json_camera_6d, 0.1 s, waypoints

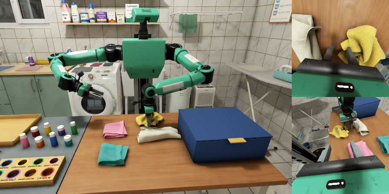R -272 -9 1032, 91 36 21, 6 39 -92, 61. L 17 155 1050, 0 92 39, -7 -39 92, 40. Base. Camera 1391, 0 -92 -39
{"right": {"position": [-0.272, -0.009, 1.032], "rotation": [0.412, -0.848, -0.333, 0.062, 0.391, -0.918], "gripper": 0.061}, "left": {"position": [0.017, 0.155, 1.050], "rotation": [-0.998, 0.028, -0.063, -0.068, -0.392, 0.917], "gripper": 0.040}, "base": [0.000, 0.000, 0.000]}

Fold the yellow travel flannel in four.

{"right": {"position": [-0.273, -0.009, 1.032], "rotation": [0.412, -0.848, -0.333, 0.062, 0.391, -0.918], "gripper": 0.061}, "left": {"position": [0.019, 0.166, 1.054], "rotation": [-0.996, 0.036, -0.075, -0.084, -0.398, 0.913], "gripper": 0.040}, "base": [0.000, 0.000, 0.000]}
